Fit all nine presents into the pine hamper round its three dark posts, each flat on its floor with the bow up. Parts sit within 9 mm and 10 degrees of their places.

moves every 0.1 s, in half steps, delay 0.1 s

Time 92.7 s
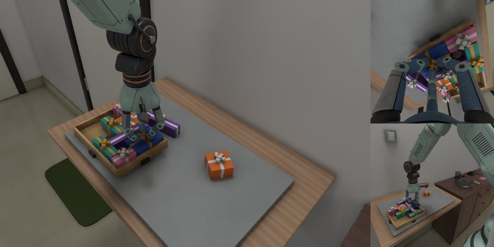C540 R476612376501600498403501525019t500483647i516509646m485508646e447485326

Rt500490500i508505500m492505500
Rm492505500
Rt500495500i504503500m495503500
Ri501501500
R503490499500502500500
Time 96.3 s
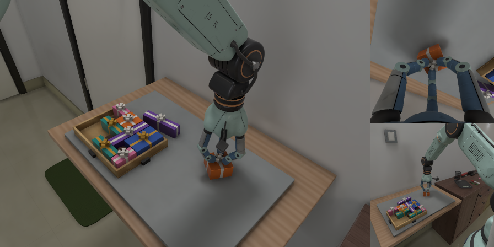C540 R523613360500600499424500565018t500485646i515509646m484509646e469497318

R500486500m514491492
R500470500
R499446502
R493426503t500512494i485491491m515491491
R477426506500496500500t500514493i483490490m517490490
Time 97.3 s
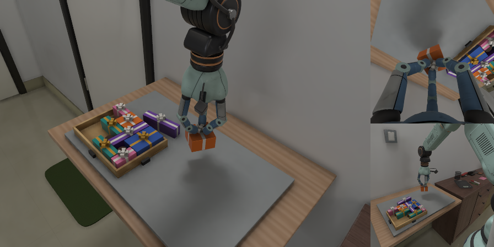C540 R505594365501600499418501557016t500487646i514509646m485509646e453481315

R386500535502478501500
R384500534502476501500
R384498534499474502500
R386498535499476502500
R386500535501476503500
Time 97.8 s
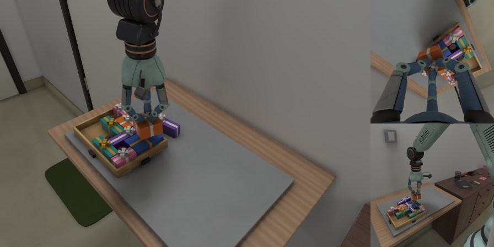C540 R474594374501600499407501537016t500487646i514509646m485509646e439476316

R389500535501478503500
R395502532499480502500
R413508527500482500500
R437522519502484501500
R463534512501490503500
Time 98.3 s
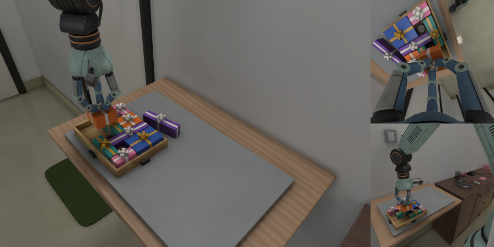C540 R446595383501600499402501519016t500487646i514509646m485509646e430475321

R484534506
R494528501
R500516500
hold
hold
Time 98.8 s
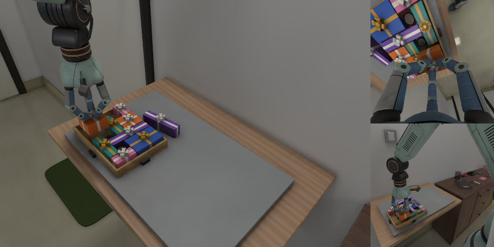C540 R443602384500600499401500516016t500487646i514509646m485509646e431478324

hold
hold
R501502498500498500500
R499504497500496500500
R499508497
R500514500t500515492i480489488m520487487
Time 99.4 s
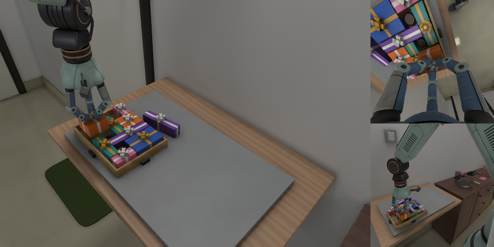C540 R443603383500600499401500514016t500487646i514509646m485509646e431478325

R500522500
R500524500
R500526500
R500526500
R501520498
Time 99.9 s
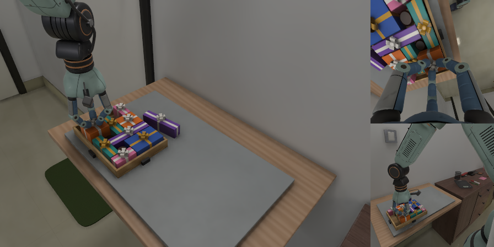C540 R443610383500600499401500514016t500487646i513509646m484508646e432481328

R501514498
R500508500
R500504500
hold
R500500500
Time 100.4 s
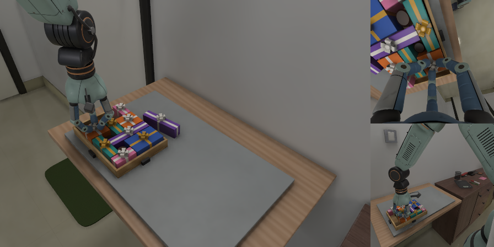C540 R443612383500600499401500514016t500487646i513509646m484508646e433482330

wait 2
Rt500508496i490494494m511494494
Rt500501500i499500500m501500500
Rt500498500i502501500m498501500
Rt500496500i503502500m497502500
Rt500488500i508504500m492505500
Rt500488500i509504500m491505500
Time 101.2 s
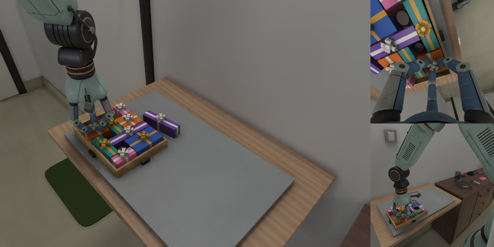C540 R443612383500600499401500514026t500481646i518511646m480511646e432482330

Rt500492500i506502500m496502500
Rt500498500
R502494501500502500500
R506480502500506500500
R524470506500516500500
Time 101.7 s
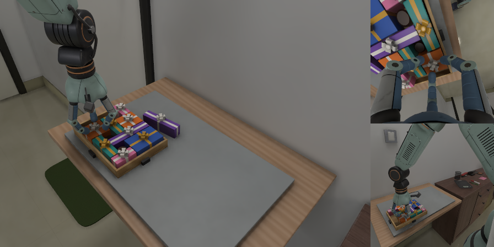C540 R444610383500600499401500516038t500473646i523513646m476513646e432481329

R549466516500530500500
R576472526500542500500
R601484533500550500500
R613494536500554500500
R613500536501558498500
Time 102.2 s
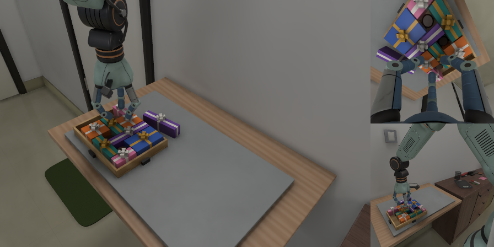C540 R465604390499600499415500553038t500473646i523513646m476513646e441485329

R601506533501558498500
R581514527501554498500
R557520518501548498500
R532524509501540498500
R514518504501528498500
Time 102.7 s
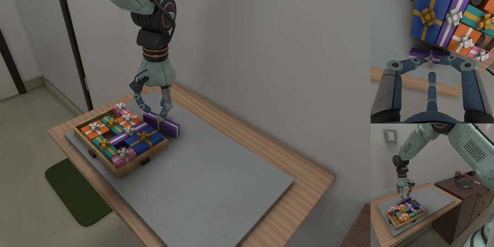C540 R485608397499600500449500586038t500473646i523513646m476513646e450496335

hold
hold
hold
hold
hold
R497508501t500505500i496498500m503498500
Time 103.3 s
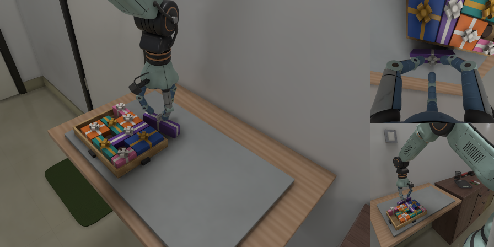C540 R485609397500600500454500589038t500473646i523513646m476513646e451496335

R497514501
R499516502t500505500m503499500
R500516500t500505500i496498500m503499500
R500512500t500505500i496498500m503499500
R500508500t500505500i496498500m503498500
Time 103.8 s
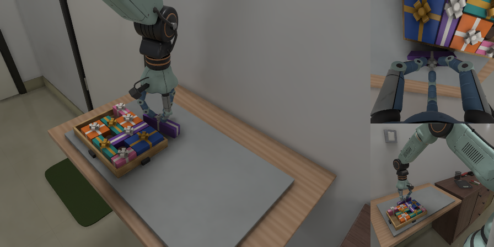C540 R485613397500600500454500589027t500481647i519511646m480512646e451498336

Rt500505500i496498500m503498500
Rt500505500i496498500m503498500
Rt500499500i501500500m503498501
Rt500503498i497497498m503498499
Rt500510495i488492493m511494494
Rt500514494i484490491m514492492
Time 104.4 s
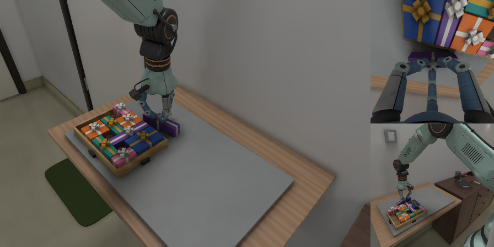C540 R485613397500600500454500589019t500485646i516509646m484509647e451498336

R500498500
R500486500t500511495
R500470500
R498450499
R496432499t500512494i484490491m514492492
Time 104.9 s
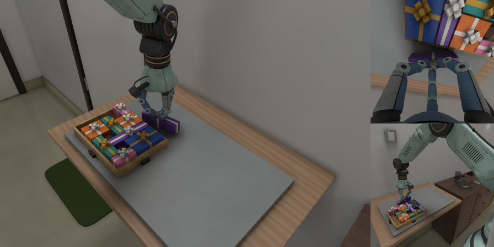C540 R485609397500600500454500589017t500486646i515509646m485509646e450495334

R483428501499492502500t500514493i482489489m516491491
R467440500499482502500t500515492i480488488m518490489
R448460499500466500500t500516491i479487486m518489488
R438480500500452500500i479487487
R432492501500442500500m518489489
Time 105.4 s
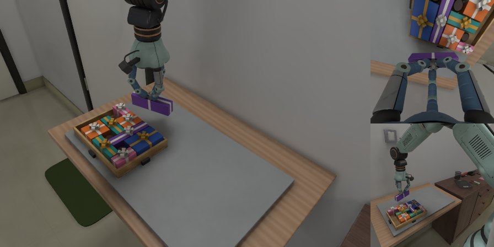C540 R478595397500600500442500581016t500487646i515509646m485509645e445488330

R431496500500436500500
R432500498500430500500
R431500500500426500500
R429500499499428502500
R431498500500432500500
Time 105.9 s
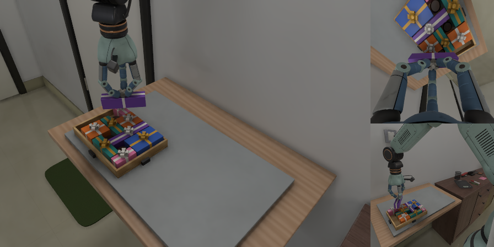C540 R459594397500600500406500533016t500487646i515509646m485509645e436483328

R432502498500436500500
R435510498500442500500
R452522500500458500500
R470534502499472502500
R486536500499484502500
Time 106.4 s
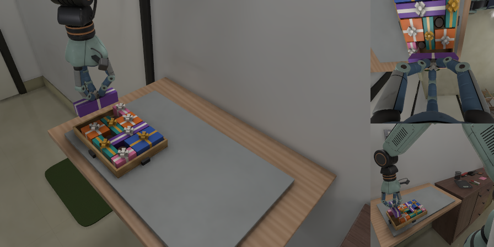C540 R442596396501600500402501479016t500487646i515509646m485509645e430480329

R496528499
R501514498
hold
hold
hold
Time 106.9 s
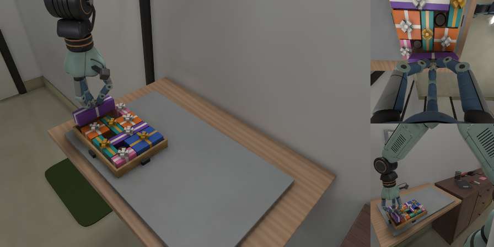C540 R441602396500600500404500472016t500487646i515509646m485509645e430483331

hold
R499500502499506497500
R498500503498510496500
R499502502498508496500
R500504500497504498500
R500508500
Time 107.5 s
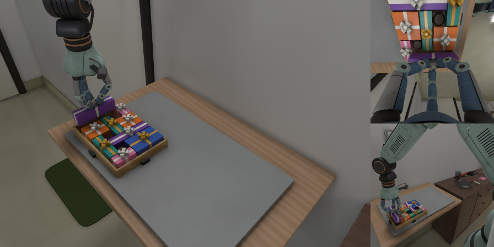C540 R440603397502600498403502477016t500487646i515509646m485509645e429484333

R499514502500502500500
R500520500
R500524500
R500526500
R500526500
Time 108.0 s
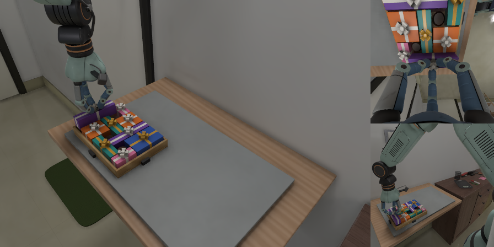C540 R440608397502600498403502478016t500487646i515509646m485509645e430486335

R500520500
R501514498
R500508500
R500504500
R500502500t501515492m518490490
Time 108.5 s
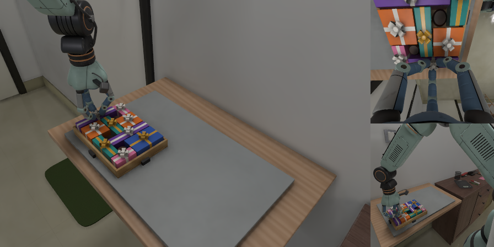C540 R440612397502600498403502478016t500487646i515509646m485509645e430488337

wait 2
Rt501512494i483489490m514492492
Rt500504498i494496497m505497498
Rt500499500i501501500m499500500
Rt500497500i503502500m497502500
Rt500495500i504502500m496502500
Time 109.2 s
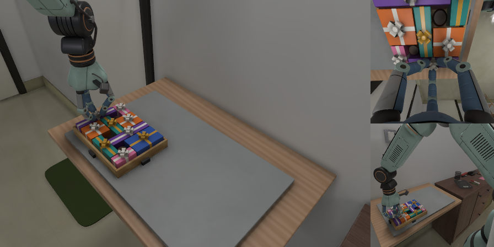C540 R440612397502600498403502478021t500485646i517510646m484510646e430488337

Rt500480500i514508500m484509501
Rt500473500i520512500m479512501
Rt500479500i516509500m484509500
Rt500490500
Rm497501500
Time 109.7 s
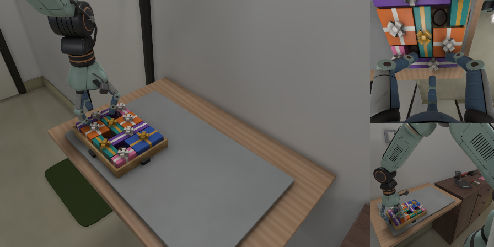C540 R440612397502600498403502478068t500457647i536521647m464521646e430488337

R500498500
R500488500
R500474500
R500458500
R500446500
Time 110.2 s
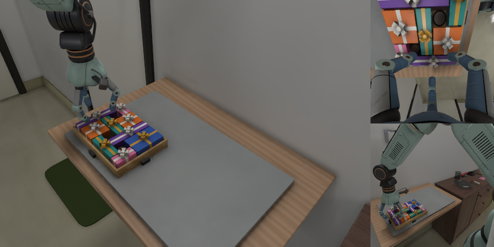C540 R440607397502600498402502478070t500457647i537522646m463521647e430486335

R506434499
R515424495
R526418493
R537418491
R548426489
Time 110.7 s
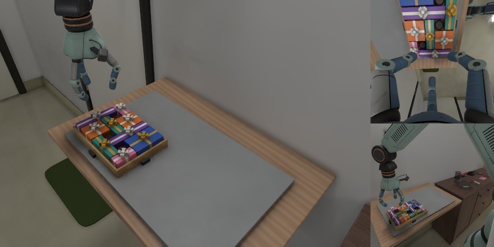C540 R446586395502600498402502478070t500457647i537522646m463521647e429477324

R552438486
R548452489
R537470491
R523484494
R512492496
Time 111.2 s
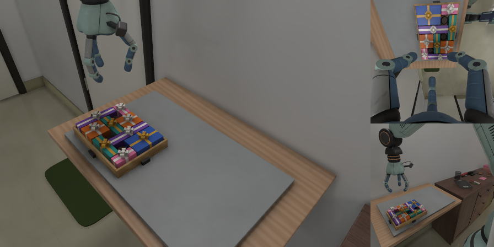C540 R457575392502600498403502478070t500457647i537522646m463521647e432475319

hold
hold
hold
hold
hold
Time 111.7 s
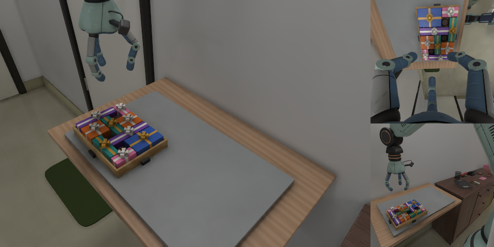C540 R457575392502600498403502478070t500457647i537522646m463521647e432475319

hold
hold
hold
hold
hold
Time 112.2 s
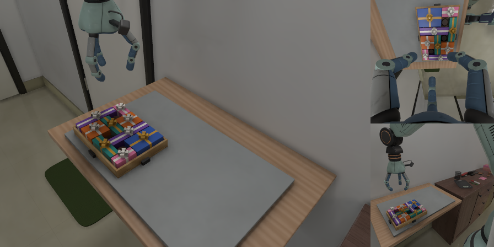C540 R457575392502600498403502478070t500457647i537522646m463521647e432475319

done
